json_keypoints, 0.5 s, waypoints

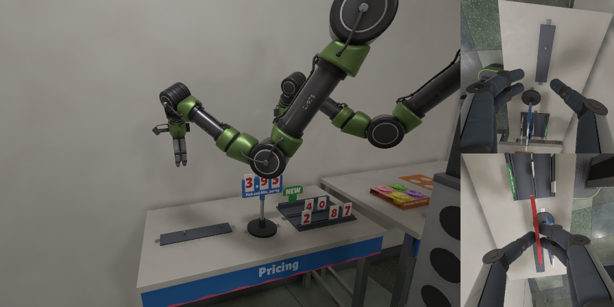R 492 207 1118, -6 -1 -100, -99 -9 6, 0, tips 0 -9 145, 12 8 147, -12 9 147. L 413 641 1090, 0 0 -100, 100 9 0, 38, tips 0 28 146, 12 -27 147, -12 -27 147. Base. Camera -411 597 1337, 95 -16 -27, -18 -98 -3
{"right": {"points": [498.5, 208.0, 1238.1, 501.8, 207.6, 1117.7, 481.9, 205.8, 1118.9], "thumb": [0.0, -8.6, 145.0], "index": [11.5, 8.1, 147.0], "middle": [-11.5, 8.6, 146.6]}, "left": {"points": [413.2, 641.7, 1210.3, 441.9, 644.2, 1090.3, 384.5, 638.8, 1090.3], "thumb": [0.0, 27.9, 145.6], "index": [11.5, -26.9, 146.9], "middle": [-11.5, -26.9, 146.6]}, "base": [0.0, 0.0, 0.000]}

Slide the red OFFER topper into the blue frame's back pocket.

{"right": {"points": [448.4, 323.2, 1232.8, 451.5, 323.4, 1112.4, 431.6, 321.6, 1113.6], "thumb": [0.0, 3.6, 139.1], "index": [11.5, -2.9, 142.0], "middle": [-11.5, -1.6, 142.5]}, "left": {"points": [413.1, 641.6, 1210.3, 441.8, 644.2, 1090.3, 384.4, 638.8, 1090.3], "thumb": [0.0, 27.8, 145.6], "index": [11.5, -27.6, 146.8], "middle": [-11.5, -26.9, 146.5]}}
